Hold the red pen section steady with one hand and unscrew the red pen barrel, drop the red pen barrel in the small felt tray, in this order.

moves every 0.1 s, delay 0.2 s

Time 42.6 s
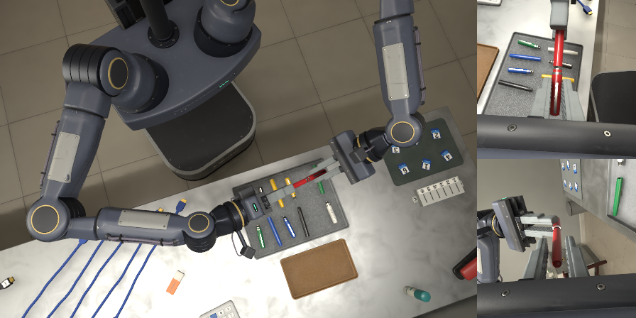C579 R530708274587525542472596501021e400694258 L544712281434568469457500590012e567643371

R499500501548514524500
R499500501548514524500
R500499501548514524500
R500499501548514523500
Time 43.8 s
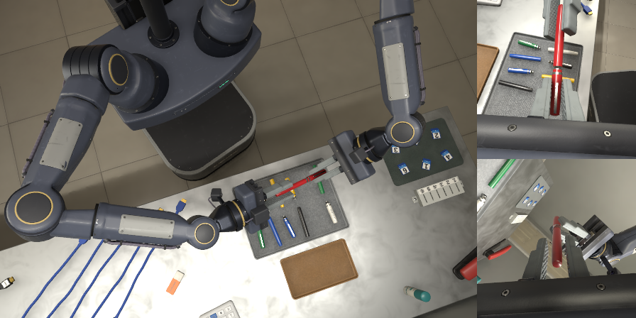C579 R530708274587525542494420560021e406664260 L544712281433568469457500590012e567643371

R500500501548514524500
R499499501548514524500
R499499501549514524500
R500499501549514524500
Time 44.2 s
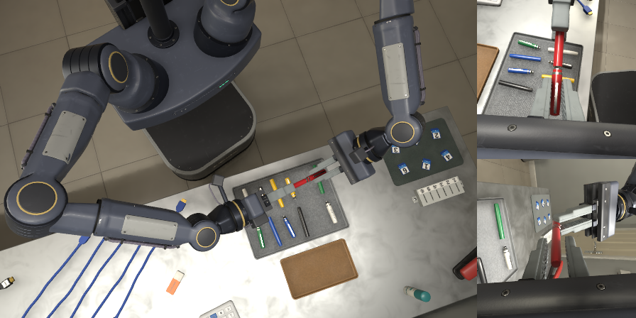C579 R530708274587525542532406490021e411655263 L544712281433568469457500590012e567643371

R500500501549514524500
R500499501548514524500
R499499501548514524500
R500499501549514524500
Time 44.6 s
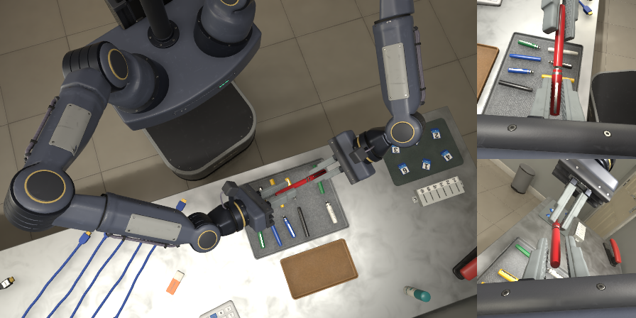C579 R530708274587525542549462422021e417648266 L544712281433568469457500590012e567643371

R500500501549514524500
R500500501549515524500
R499499501548514524500
R499499501548514524500
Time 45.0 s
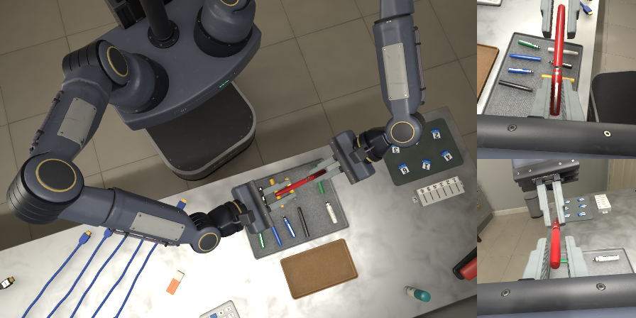C579 R530708274587525543534531411021e422643269 L544712281433568469457500590012e567643371

R500499501548514524500
R500499501549514524500
R499500501549514524500
R499500501549514525500
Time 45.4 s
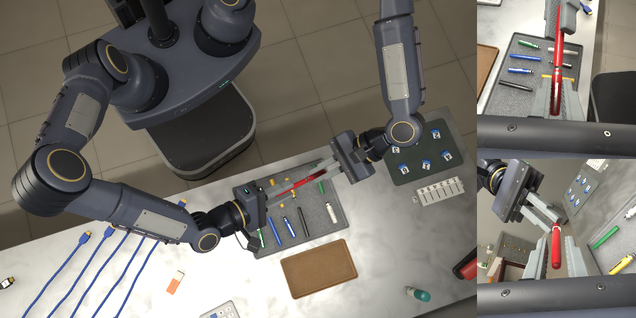C579 R530708274587525542497588453021e426639271 L544712281433568469457500590012e567643371

R500499501549514525500
R500499500533510517500
R499499500515505508500
R499499501
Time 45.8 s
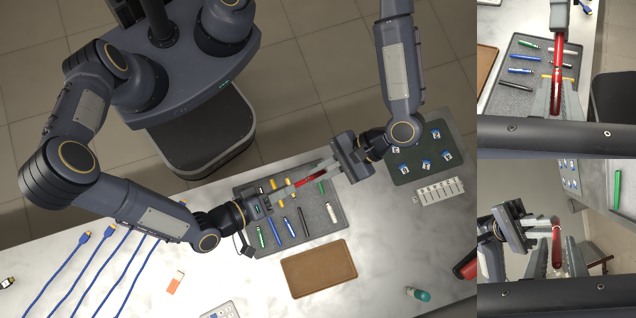C579 R530708274587525542463590523021e430637274 L544712281433568469457500590012e567643371

R499499501500500500479
hold
hold
hold
